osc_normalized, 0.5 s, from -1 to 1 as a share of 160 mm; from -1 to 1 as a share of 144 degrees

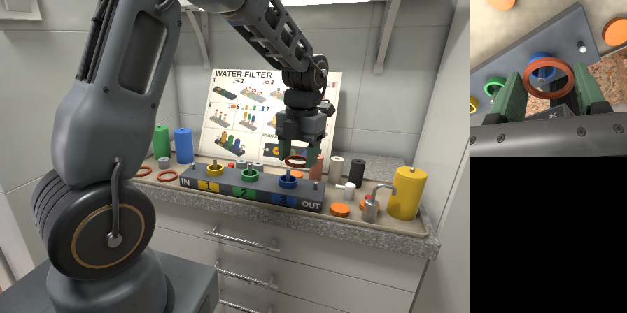R 448 -189 109, 0 0 -100, -34 -94 0, 57. Camera -133 -261 364, 85 33 -40, 36 -93 -2

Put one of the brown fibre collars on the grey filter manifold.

[-0.025, 0.080, -0.047, 0.000, 0.000, 0.000, -0.15]
